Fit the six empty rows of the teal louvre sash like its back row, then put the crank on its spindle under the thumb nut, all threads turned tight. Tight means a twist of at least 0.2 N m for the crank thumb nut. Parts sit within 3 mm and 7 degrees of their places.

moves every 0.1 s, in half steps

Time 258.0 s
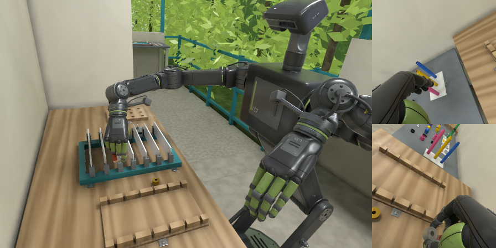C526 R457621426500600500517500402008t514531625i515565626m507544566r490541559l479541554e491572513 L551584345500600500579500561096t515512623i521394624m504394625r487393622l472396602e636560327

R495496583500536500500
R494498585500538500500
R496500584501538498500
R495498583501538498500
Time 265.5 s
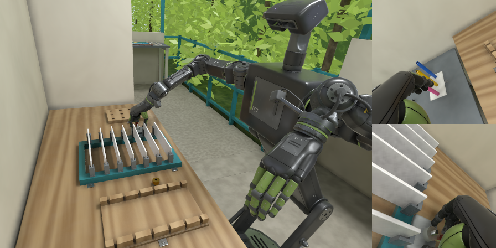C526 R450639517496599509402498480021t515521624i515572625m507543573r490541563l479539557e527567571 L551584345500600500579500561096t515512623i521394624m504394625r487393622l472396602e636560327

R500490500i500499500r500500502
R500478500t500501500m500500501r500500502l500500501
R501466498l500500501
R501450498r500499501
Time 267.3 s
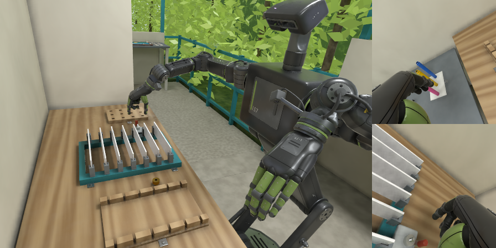C526 R449618517495599510402497481054t515504626i518592627m504554607r490540566l479539560e530564573 L551584345500600500579500561096t515512623i521394624m504394625r487393622l472396602e636560327

Rt500478497i506519497m500557529
Ri505510497m503541509
Rm502520500
hold
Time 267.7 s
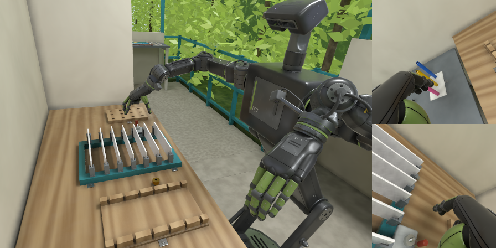C526 R449618516495599510402497481096t515488623i523602625m506605626r490540566l479539560e530564573 L551584345500600500579500561096t515512623i521394624m504394625r487393622l472396602e636560327

hold
Ri500504499
R503500495498498499500t500516502i500492500m500489500
R507500486498496499500t500517502i500490500m500488500
R512498467500492500500t500515501i500488500m500488500
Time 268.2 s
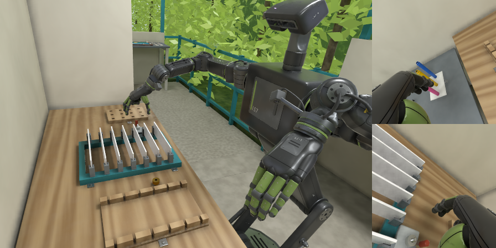C526 R450619515496600509402498479082t515499625i523595626m506598625r490540566l479539560e529564573 L551584345500600500579500561096t515512623i521394624m504394625r487393622l472396602e636560327

R519498447500488500500t500510500i500490500m500488500
R525500430498486499500t500510500i500489500m500488500
R531500415497484498500t500512500i500489500m500488500
R534500407497480498500t500511500i500489500m500488500
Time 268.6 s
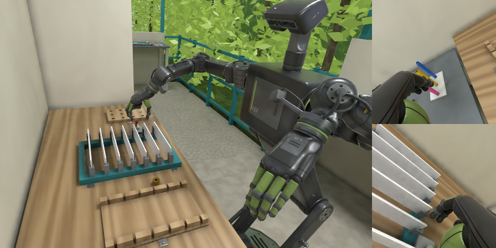C526 R456618500496600507405498469055t515513625i523582626m506583625r490540566l479539560e524566569 L551584345500600500579500561096t515512623i521394624m504394625r487393622l472396602e636560327

R535500405499480497500t500500499i500500499m500499500
R535500405498480499500t500503499i500498499m500497499r500501498l500500498
R536500404497480498500t500502500i500496500m500495500r500501500l501500500e453506459
R535500405497480498500i500496500m500495500r500500501
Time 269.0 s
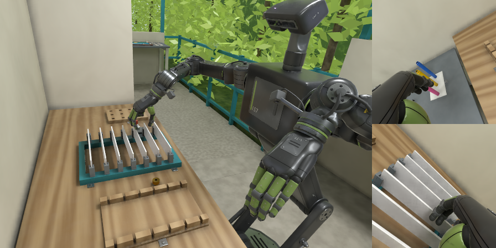C526 R464619479496600505411499455044t515518624i523577625m506577625r490541565l479539559e515568561 L551584345500600500579500561096t515512623i521394624m504394625r487393622l472396602e636560327

R535498405497478498500t500503500i500496500m500496500l500500501
R535500405497478498500t500504500r500500499
R535500405497480498500t500501500r499500500
R535502405498480496500t500503499i500499500m500498499r500500499l500500499e454504433
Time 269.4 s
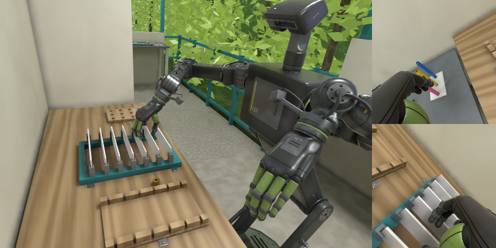C526 R471618458497600503419499441037t515521624i523574625m506574625r490540566l478539559e504570549 L551584345500600500579500561096t515512623i521394624m504394625r487393622l472396602e636560327

R534506407498480496500t500499500m501500500r500500501l501500500e458504430
R529512414498480499500m500500501
R528526422498482499500m500501501
R526544433497482498500
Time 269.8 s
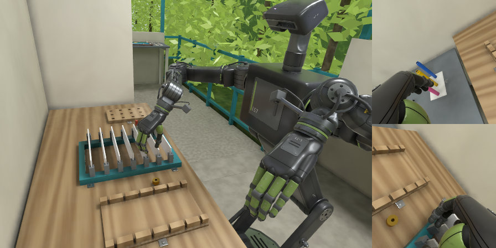C526 R479622439499600502429500430037t515521624i523573625m506573626r490540566l479539559e496573534 L551584345500600500579500561096t515512623i521394624m504394625r487393622l472396602e636560327

R522556442497482498500
R518560452498484499500
R513556463498486499500
R510544475498490499500
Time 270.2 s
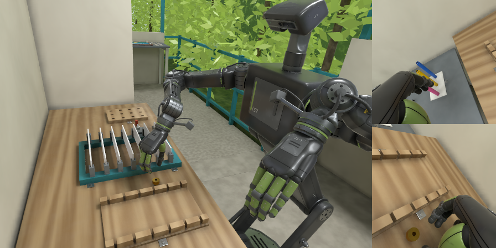C526 R483634428500600500438501422037t515521624i523573625m506574626r490540566l479539560e494580525 L551584345500600500579500561096t515512623i521394624m504394625r487393622l472396602e636560327

R506530487
R503516495
R503506499
hold
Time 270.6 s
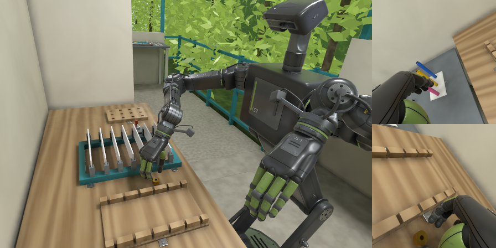C526 R484639426501600500439500421037t515521624i523573625m506574626r490540566l479539560e495583523 L551584345500600500579500561096t515512623i521394624m504394625r487393622l472396602e636560327

hold
hold
R503506502
R506512502
R506522502499498502500
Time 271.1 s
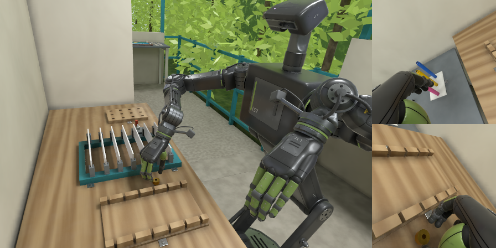C526 R484640426501600500439500421037t515521624i523573625m506574626r490540566l479539560e495584523 L551584345500600500579500561096t515512623i521394624m504394625r487393622l472396602e636560327

R505528503e504510501
R502528504e503506499
R501522503
R502516501
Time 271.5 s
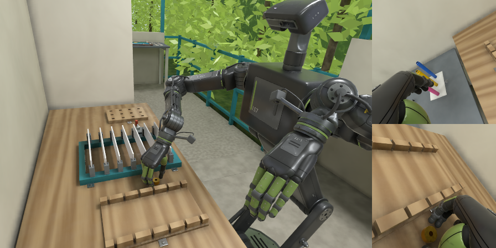C526 R485646426500600500440500420037t515521624i523573625m506574626r490540566l479539560e496586523 L551584345500600500579500561096t515512623i521394624m504394625r487393622l472396602e636560327

R500510500
hold
hold
hold
R501496503
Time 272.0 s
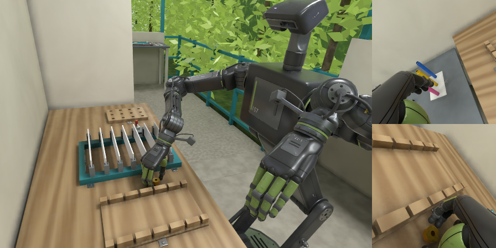C526 R485647426500600499440499420037t515520624i523573625m506573625r490540566l479539559e496587523 L551584345500600500579500561096t515512623i521394624m504394625r487393622l472396602e636560327

R501492503
R501492503
hold
hold
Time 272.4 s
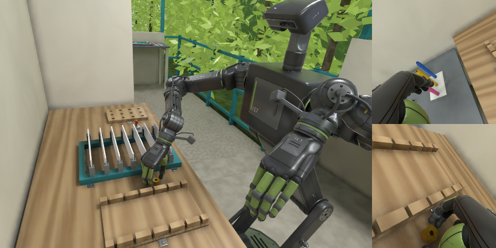C526 R485646426500600499440499420038t515520624i523573625m506573626r490540566l479539560e496586524 L551584345500600500579500561096t515512623i521394624m504394625r487393622l472396602e636560327

R500498500
Rt500505500i500496501m500495500
hold
Rt500505500i500496500m500494500
Rt500504500i500493500m500494500
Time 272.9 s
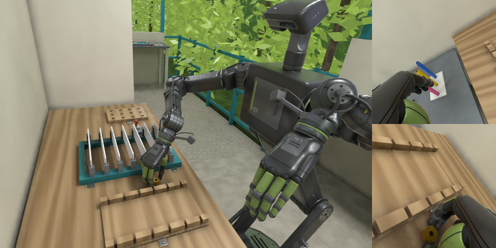C526 R485646426500600499440500420028t515525624i523569626m506568626r490540566l479539560e496586523 L551584345500600500579500561096t515512623i521394624m504394625r487393622l472396602e636560327

Rt500504500m500494500
Rt500504500i500494500m500494500
Rt500499500i500498500m500494500
Rt500501499i500497499m500499499
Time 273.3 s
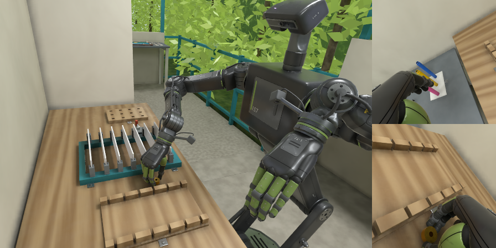C526 R485646426500600499440499420022t515526625i524564626m506562626r490540566l479539560e496586523 L551584345500600500579500561096t515512623i521394624m504394625r487393622l472396602e636560327

Rt500506499i500496499m500498499r500500499l500500499
Rt501510498r500500497l500500497
R502498501t501509498m500498499
R502492501i499496499m500497499r500500497
